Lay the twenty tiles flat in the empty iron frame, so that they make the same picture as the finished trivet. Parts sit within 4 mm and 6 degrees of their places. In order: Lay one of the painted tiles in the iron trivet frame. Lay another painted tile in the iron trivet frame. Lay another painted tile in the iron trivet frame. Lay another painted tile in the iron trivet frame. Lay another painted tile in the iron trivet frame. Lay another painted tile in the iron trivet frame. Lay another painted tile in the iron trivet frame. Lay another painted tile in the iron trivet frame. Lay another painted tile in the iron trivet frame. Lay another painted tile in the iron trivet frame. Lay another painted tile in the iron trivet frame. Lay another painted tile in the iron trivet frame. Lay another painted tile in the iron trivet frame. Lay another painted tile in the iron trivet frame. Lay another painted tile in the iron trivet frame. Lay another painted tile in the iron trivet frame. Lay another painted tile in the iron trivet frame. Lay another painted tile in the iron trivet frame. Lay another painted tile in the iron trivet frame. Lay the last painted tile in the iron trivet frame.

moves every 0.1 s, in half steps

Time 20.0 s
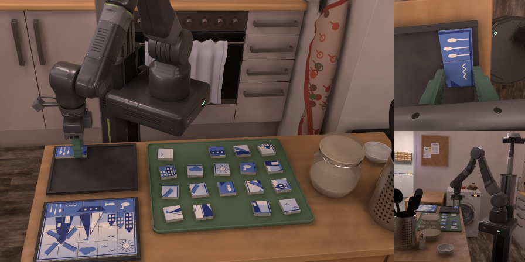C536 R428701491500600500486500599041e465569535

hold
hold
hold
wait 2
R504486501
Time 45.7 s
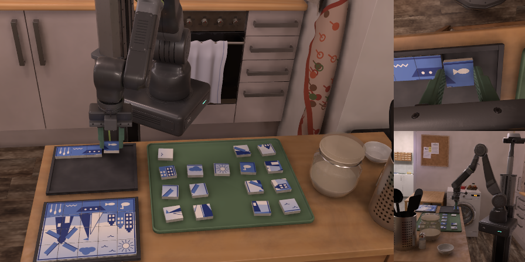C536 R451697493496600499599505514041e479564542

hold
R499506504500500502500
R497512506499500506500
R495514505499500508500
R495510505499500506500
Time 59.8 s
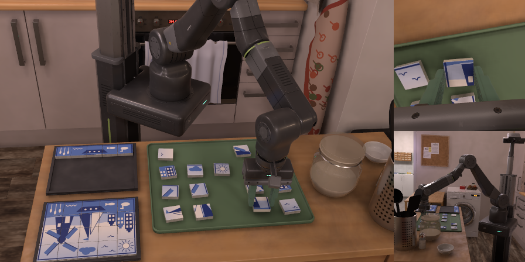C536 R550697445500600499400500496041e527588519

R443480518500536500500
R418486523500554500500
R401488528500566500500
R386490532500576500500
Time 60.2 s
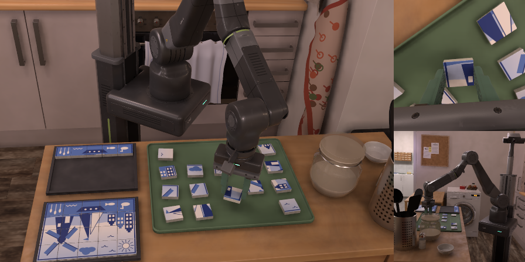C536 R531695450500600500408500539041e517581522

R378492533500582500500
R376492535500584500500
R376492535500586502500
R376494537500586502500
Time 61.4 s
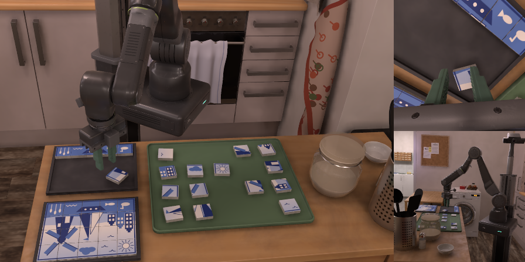C536 R447694472500600500572500570031e477570531

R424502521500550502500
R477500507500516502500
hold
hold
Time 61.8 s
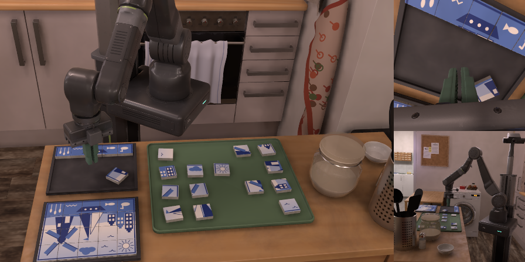C536 R441694473500600500581501559000e473570531

hold
R512496498500492500540
R529494494500480500540
R559498486500458500540
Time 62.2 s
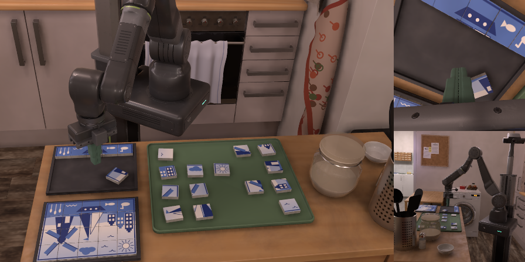C536 R445694472500600500574500567010e474570531

R578502479500444500540
R565504481500454500533
R538504489500472500500
R516502498500486498500
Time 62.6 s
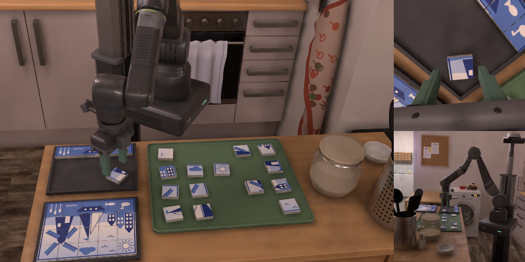C536 R457695468499600500551500586054e480570530

hold
hold
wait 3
R502500500
hold
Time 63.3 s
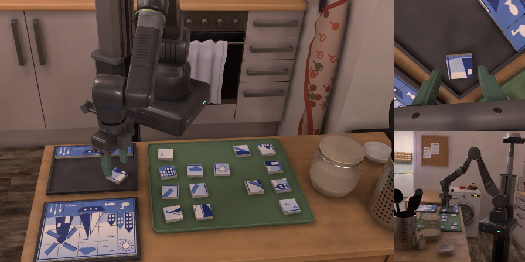C536 R458695468500600500550500587054e481570529

hold
hold
R504516503
R504532503
R502530502
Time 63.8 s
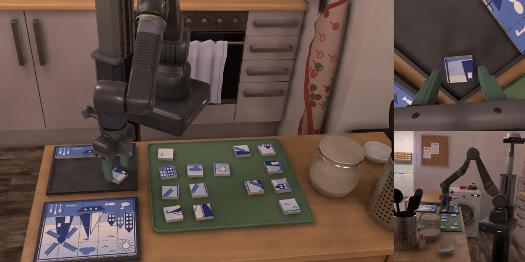C536 R458700468500600500550500587054e481572527

R502518502500500502460
R502508502500500502460
R502502502500500500460
hold
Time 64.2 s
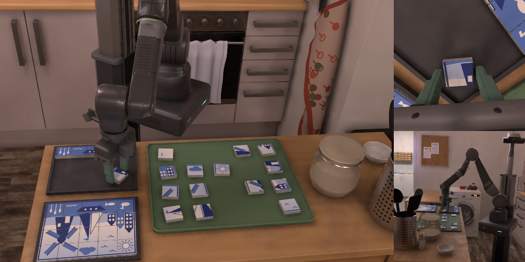C536 R458701469500600500550500587041e481573525

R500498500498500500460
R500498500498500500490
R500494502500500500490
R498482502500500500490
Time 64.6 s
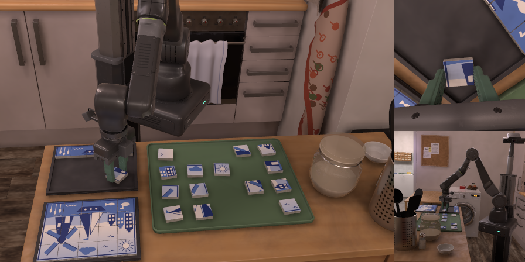C536 R458700468500600500550500587041e480572527

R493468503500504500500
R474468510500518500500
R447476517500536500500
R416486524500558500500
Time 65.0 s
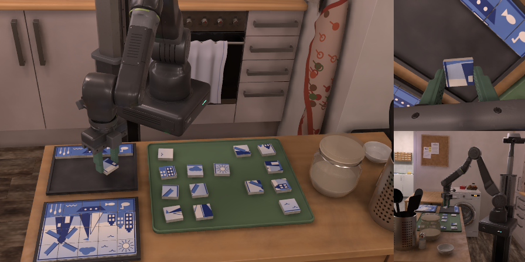C536 R449695471500600500566500575041e478570530

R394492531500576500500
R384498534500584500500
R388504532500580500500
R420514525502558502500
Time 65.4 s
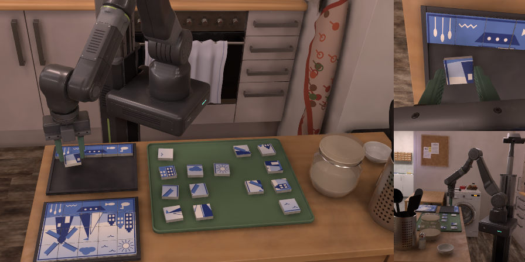C536 R425695477501600500597499524036e465571531

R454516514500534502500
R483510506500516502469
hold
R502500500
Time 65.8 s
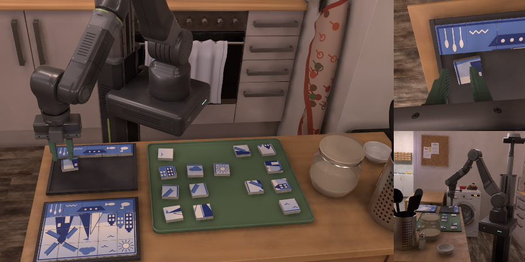C536 R421697478500600500599500514018e462573530

hold
hold
R504498501500498500540
R508492499500492500540
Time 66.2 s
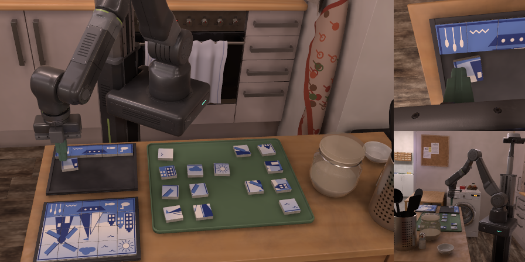C536 R421697478500600500599500515002e462573530

R514486498500486500540
R518486499500482500540
R516492498500482500520
R510496499
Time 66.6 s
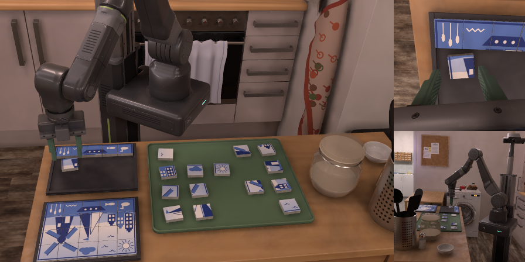C536 R424695478500600500596500527054e464572531

hold
hold
R504516503
R506532503500502500500
R506530501
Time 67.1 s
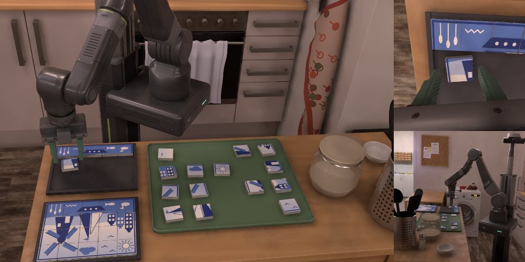C536 R425699478500600500596500527054e463573529

R504516501
R502506502
hold
hold
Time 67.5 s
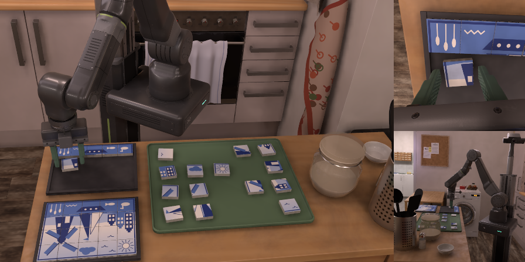C536 R425701478500600500596500526054e463574528

R502500500500502500460
R502500500500502500460
R502498502500500500460
R502498502
hold
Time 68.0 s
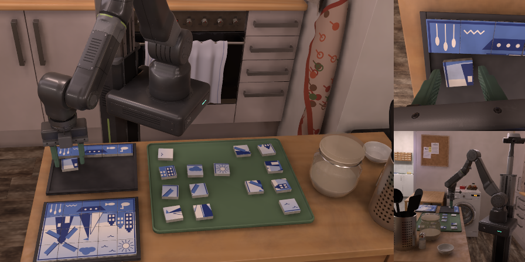C536 R425701478500600500597500526054e463574528

hold
hold
R502498500500500500490
R500490502500500502490
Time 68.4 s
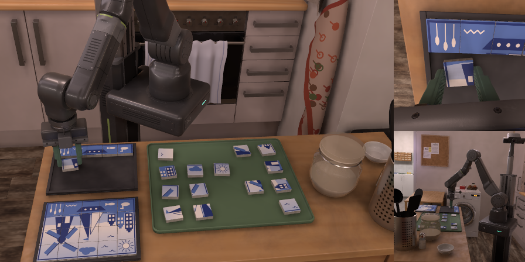C536 R425701478500600500597500526041e463574528

R500474502500500502490
R495468503500504500500
R490476503500510500500
R485492504500514500500
